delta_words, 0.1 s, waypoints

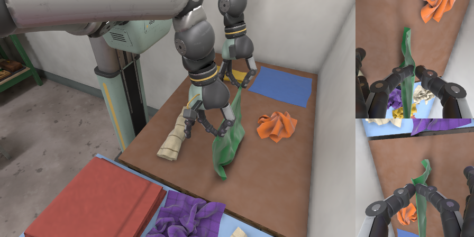R 94 394 357, 28 95 -15, -85 32 43, 0, tips 0 -7 146, 23 77 145, 0 6 148, -23 87 141. L 197 395 561, 22 94 -27, 84 -32 -43, 0, tips 0 9 145, 23 -77 145, 0 -7 148, -23 -84 143. Base. Camera 1429, -1 70 71, 100 2 0

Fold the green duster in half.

R left 24 down 27 away 12 tipaway 0t500513494i500500500m500480489r500500500 L left 24 down 27 away 12 tipaway 0 open 1t500487494i500500500m500523487r500495496 B500500500
